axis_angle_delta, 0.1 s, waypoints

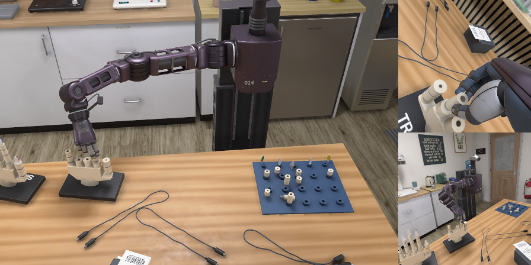R 444 -599 1026, -3 3 -100, 96 28 -2, 10, tips 13 28 104, 19 51 105, 5 50 104, -9 36 47, -18 35 42. Base. Camera 1408 -350 1877, -77 7 -63, 9 100 0

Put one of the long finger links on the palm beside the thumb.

position: 0.0 0.0 0.0; rotation: -0.92 0.39 0.01 0.3; gripper: 0.0; thumb: 0.2 1.5 -0.5; index: -0.1 -0.8 -0.3; middle: 0.0 -0.6 -0.3; ring: 0.0 -0.1 0.1; little: 0.1 -0.1 0.1
base: 0.0 0.0 0.0
